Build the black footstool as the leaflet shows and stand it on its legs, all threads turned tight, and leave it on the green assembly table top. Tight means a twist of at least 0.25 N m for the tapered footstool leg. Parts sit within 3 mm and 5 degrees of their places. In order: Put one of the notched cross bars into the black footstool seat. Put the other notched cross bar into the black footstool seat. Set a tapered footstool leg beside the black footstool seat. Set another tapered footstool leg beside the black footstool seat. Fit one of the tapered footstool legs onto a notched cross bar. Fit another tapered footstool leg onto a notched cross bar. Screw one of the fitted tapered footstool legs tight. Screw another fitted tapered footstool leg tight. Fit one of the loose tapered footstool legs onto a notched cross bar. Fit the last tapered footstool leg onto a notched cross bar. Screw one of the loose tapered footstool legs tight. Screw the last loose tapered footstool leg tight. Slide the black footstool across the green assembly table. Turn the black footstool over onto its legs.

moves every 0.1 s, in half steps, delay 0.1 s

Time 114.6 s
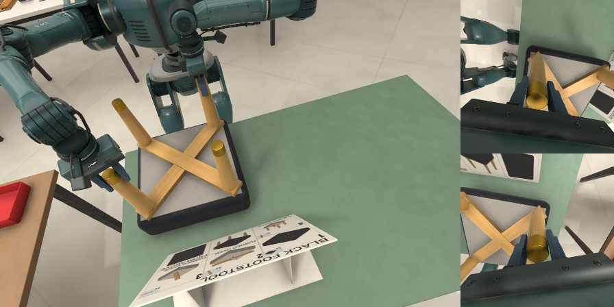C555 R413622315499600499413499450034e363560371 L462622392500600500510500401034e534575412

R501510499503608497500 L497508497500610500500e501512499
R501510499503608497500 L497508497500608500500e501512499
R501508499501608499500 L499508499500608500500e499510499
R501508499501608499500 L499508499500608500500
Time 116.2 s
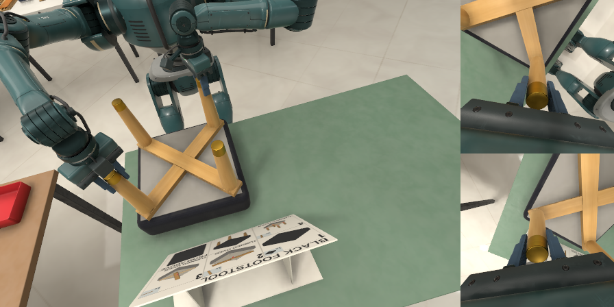C555 R413622315499600500556501583034e366554372 L461622392499600500448500585034e533581411

hold
hold
hold
R499498501500494500500 L500500500499492499500
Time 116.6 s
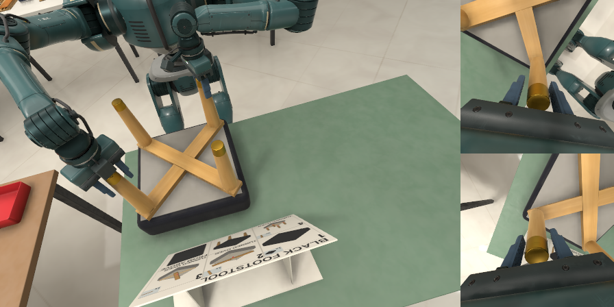C555 R413624315500600500556500583049e366554372 L462623392499600500448500586049e533581411

R499500499500456500500 L500500500500454500500
R499500499500414500500e497506497 L500500500500412500500e500488500
R500500500499394501500 L500500500500394500500
R500500500497390500500 L500500500500392500500
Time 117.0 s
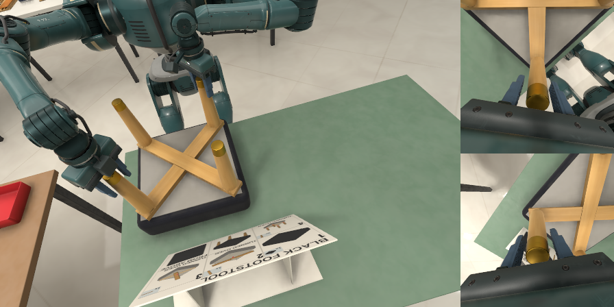C555 R413624315500600501526499597049e366555372 L462623392500600500422500563049e533580411

R500502500500390500500 L500502500501390501500
R500502500500392500500 L500500500500390500500
R500500500500390500500 L500500500500390500500
R500500500497390500500 L500500500500392500500e501490501
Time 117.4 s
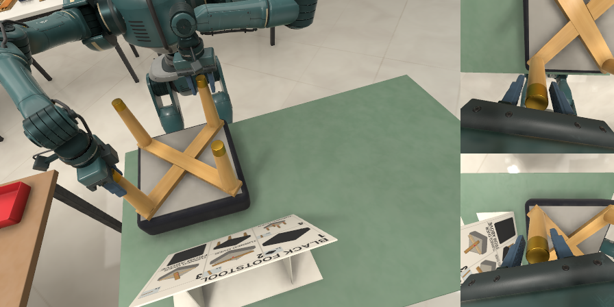C555 R413624315500600500447500585049e364558371 L462623392500600500401500486049e533579411

R500500500497392500500 L500500500500392500500
R500500500500392500500 L500500500500390500500
R500500500500390500500 L500500500499390501500
R500502500499390501500 L500500500499390501500e504488504
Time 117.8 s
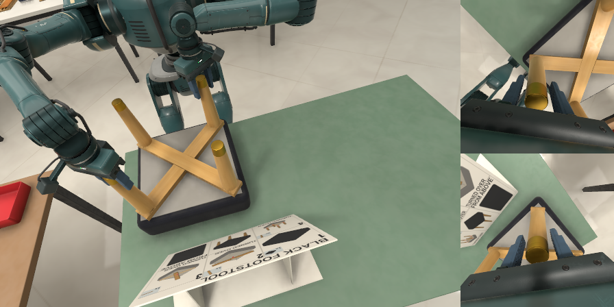C555 R413623315500600500402500518049e363560370 L462623392501600500443500418049e533577412

R500500500499392501500 L500500500500392500500
R500500500500390500500 L500500500500390500500
R500500500500390500500 L500502500500390500500
R499500499499392499500 L500500500500392500500
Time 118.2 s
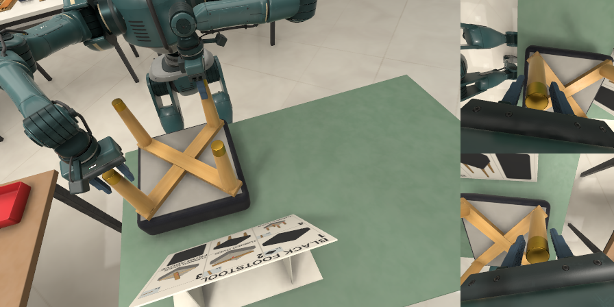C555 R413624315500600500421500439049e362563370 L462623392500600500523500403049e534575412

R500500500499390499500e497502500 L500500500499390501500e501486501
R500502500499390501500 L500500500499390501500
R501500501499390501500 L500500500500392500500
R501500501500390500500 L500500500500390500500
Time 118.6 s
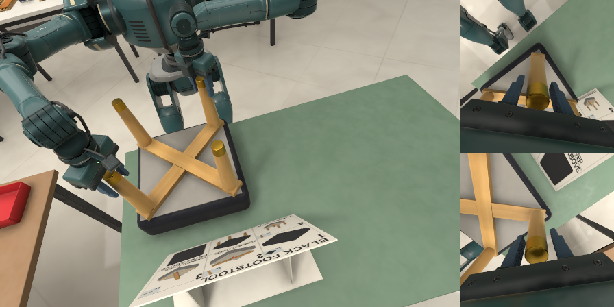C555 R413624315500600500491500400049e361564370 L462623392500600500587500451049e534573413

R499500499500392500500 L500500500500390500500
R499500499500392500500 L500500500501392501500
R500500500500390500500 L500500500501390501500e502484504
R500502500499390501500 L500500500500390500500
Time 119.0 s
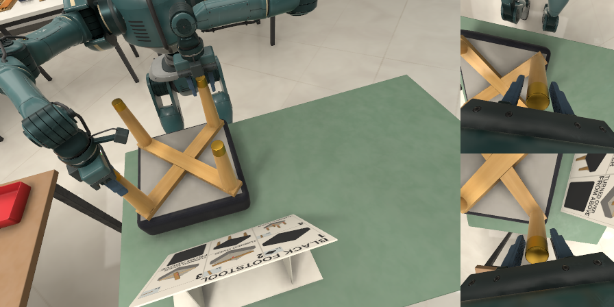C555 R413623315500600500575500433049e361567369 L462623392500600500592500540049e534570413

R500500500497392500500 L500500500499392499500
R500500500500390500500 L499500501500390500500
R500500500500392500500e500500500 L500500500500390500500
R500500500500398500500 L500500500500398500500
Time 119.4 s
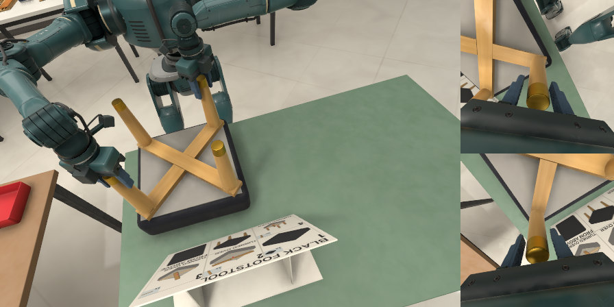C555 R413623315500600500600500499049e360568369 L462623392500600500542500591049e534568413

R500500500499436501500 L500500500500438500500
L500500500500478500500
R500500500500498500500 L500500500
R500500500
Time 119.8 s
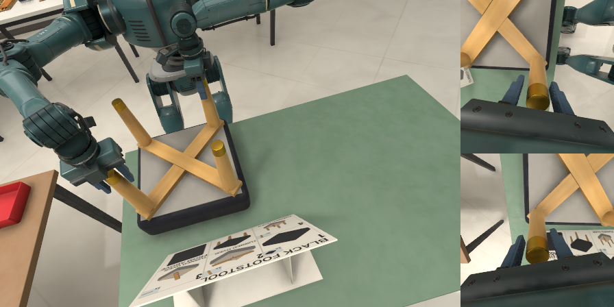C555 R413624315500600500588500547049e361568369 L462623392500600500494500600049e534566413

R500500500500500500460 L500500500500502500460
R500500500500500500460 L500500500500502500460
R500500500500500500460 L500500500500500500460
R500500500500500500463 L500500500500500500463
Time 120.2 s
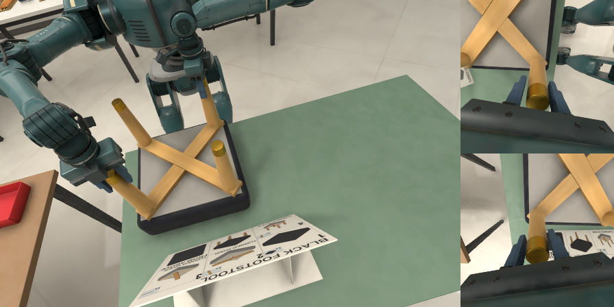C555 R413624315500600500588500547037e361568369 L462623392500600500494500600037e534566413

hold
hold
R500500500500508500500 L501500499500506500500
R500500500500546500500 L501500499500544500500
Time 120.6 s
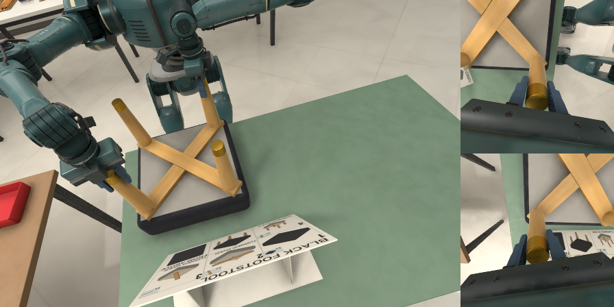C555 R413624315500600500589500546035e361568369 L462623392500600500495500600035e534567413

R500500500501586499500 L500500497500586500500
R500500500501604499500 L500500497500606500500
R500500500501608499500 L500500497500610500500e501510499
R500500500501608499500 L500500497500610500500
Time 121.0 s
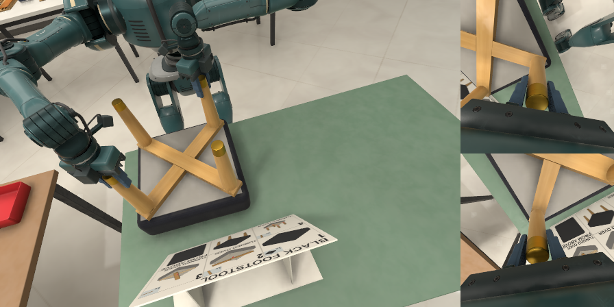C555 R413624315500600500597500474035e361567369 L462623392500600500563500578035e534569413

R500500500501608499500e500490503 L500500497500608500500
R500500500501608499500 L500500497500610500500
R501500499501608499500 L500500497500610500500
R501500499501608499500 L500500497499610499500e497504497
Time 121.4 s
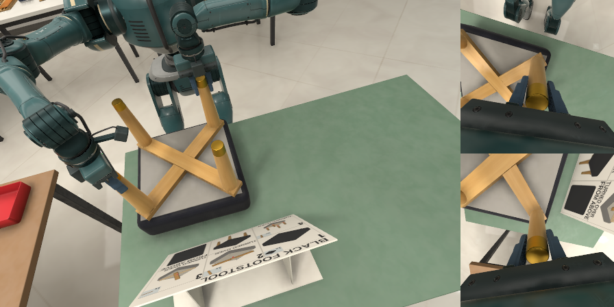C555 R413624315500600500557500418035e361566369 L462623392500600501598500518035e534571413

R501500499500610500500 L498500496499610499500
R501500499500610500500 L498500496500610500500
R501500499501608499500e503488503 L498500496499610501500
R501500499501606499500 L498500496499610501500
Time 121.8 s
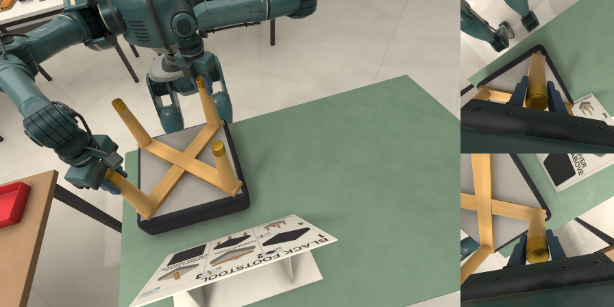C555 R413624315500600500478500402035e361565370 L462623392500600501580500441035e534573412

R501500499501608499500 L498500496499610501500
R501500499501610499500 L497500497499610501500
R501500499501608499500 L497500497499610501500e500502500
R501500499501608499500 L497498497499610501500
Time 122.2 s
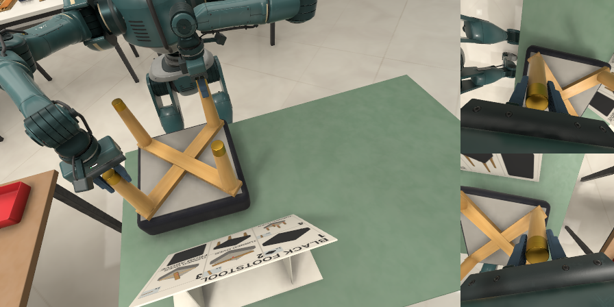C555 R413624315499600500414499449035e362563370 L462623392500600500512500401035e534576412

R501500499500608497500 L497498497500610500500
R501500499500608497500e503486503 L499498499500610500500
R501498499500610497500 L499498499500610500500
R501498499500610497500 L499498499500610500500
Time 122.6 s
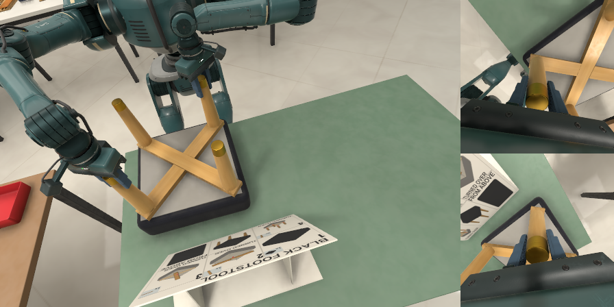C555 R413624315499600500404499528035e363560370 L462623392500600500435500424035e534577412

R501498499500608497500 L499498499500608500500
R501498499500606497500 L499498499500608500500
R501498499499608499500 L499498499500608500500e499504499
R501498499500608500500 L499498499500608500500
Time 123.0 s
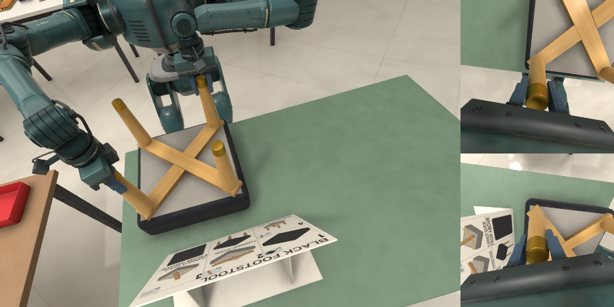C555 R413624315500600501455499589035e364559371 L462624392500600500400500496035e533579412

R500498500500608500500 L499498499500608500500
R500498500500610500500 L501498499500610500500
R500498500500600500500e510484507 L501498499500600500500
R500498500500562500500 L501498499500562500500e499496501
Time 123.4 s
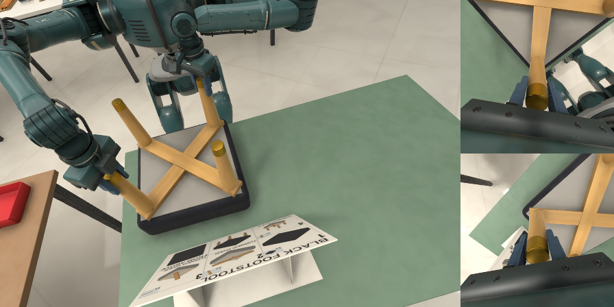C555 R413624315500600500542500591035e366555372 L462624392500600500434500575035e533582411

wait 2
R500498500500500500500 L501498499500500500500
hold
R500498500500500500514 L501498499500500500514
hold
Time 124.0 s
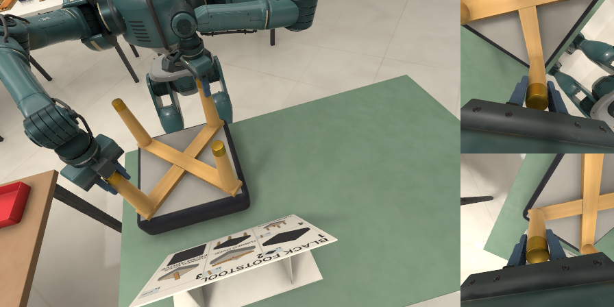C555 R413624315500600500550500586035e366555372 L462624392500600500443500582035e533581411

L501498499500498500500
hold
R500502500500492500500 L500500500500492500500
R500502500500454500500 L500500500500454500500
